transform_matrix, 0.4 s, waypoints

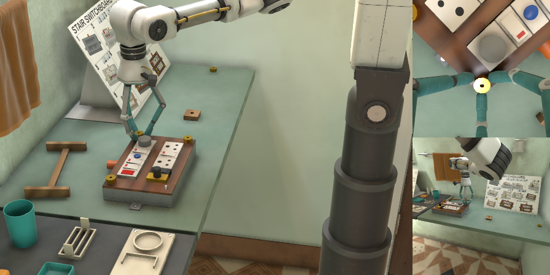R 535 -187 52, 0 0 -100, 95 30 0, 23, tips 0 -18 199, 16 9 199, -15 9 199. Base. Camera 88 1057 779, 19 -85 -49, -98 -21 -1
matrix: -0.303 0.953 -0.002 0.535 0.953 0.303 -0.002 -0.187 -0.001 -0.002 -1.000 0.052; gripper: 0.023; thumb: 0.000 -0.018 0.199; index: 0.016 0.009 0.199; middle: -0.015 0.009 0.199
base: 0.000 0.000 0.000

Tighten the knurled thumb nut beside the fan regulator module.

matrix: -0.309 0.951 -0.003 0.536 0.951 0.309 -0.001 -0.187 0.000 -0.003 -1.000 0.053; gripper: 0.008; thumb: 0.000 0.005 0.191; index: -0.014 -0.008 0.186; middle: 0.014 -0.008 0.186
